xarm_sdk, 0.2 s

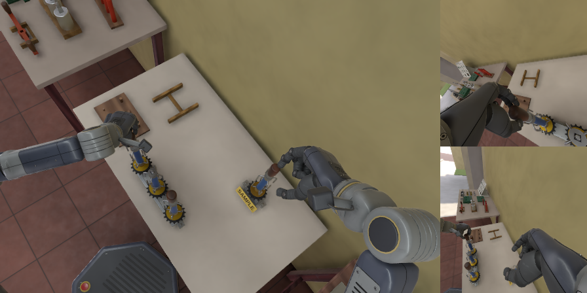R 476 -211 1391, -21 37 -90, 87 49 0, 24, tips 15 20 124, 15 74 125, 7 43 74, -10 40 66, -22 39 60. L 443 203 1058, 0 0 -100, -88 -47 0, 25, tips 15 -25 125, 24 -64 126, 7 -65 126, -10 -40 66, -21 -39 59. Base. Camera 232 -172 1946, 37 15 -92, 59 -80 10
right.set_servo_cartesian([475.7, -211.5, 1391.4, 180.0, -25.4, 119.4])
right.set_gripper_position(208)
right.move_thumb(14.6, 19.9, 124.2)
right.move_index(15.2, 73.9, 125.1)
right.move_middle(6.6, 43.0, 73.6)
right.move_ring(-9.8, 40.1, 65.7)
right.move_little(-21.7, 39.4, 59.5)
left.set_servo_cartesian([443.0, 203.0, 1058.4, -179.7, 0.0, -62.1])
left.set_gripper_position(221)
left.move_thumb(14.9, -24.6, 124.8)
left.move_index(23.9, -64.4, 125.9)
left.move_middle(6.5, -64.6, 126.0)
left.move_ring(-9.7, -40.1, 65.9)
left.move_little(-21.4, -39.1, 59.4)
base.move(0.0, 0.0, 0.0)

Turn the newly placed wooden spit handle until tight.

right.set_servo_cartesian([475.7, -211.8, 1391.3, 179.9, -25.4, 119.4])
right.set_gripper_position(210)
right.move_thumb(14.8, 19.9, 124.2)
right.move_index(15.1, 72.9, 125.1)
right.move_middle(6.2, 43.5, 73.4)
right.move_ring(-9.8, 40.1, 65.6)
right.move_little(-21.2, 39.3, 58.9)
left.set_servo_cartesian([442.8, 202.7, 1058.3, -179.8, 0.1, -62.2])
left.set_gripper_position(73)
left.move_thumb(15.9, -39.1, 121.5)
left.move_index(23.1, -58.3, 123.8)
left.move_middle(6.5, -60.4, 123.9)
left.move_ring(-9.7, -40.1, 62.9)
left.move_little(-20.4, -39.1, 56.4)
base.move(-0.2, -0.1, 0.0)
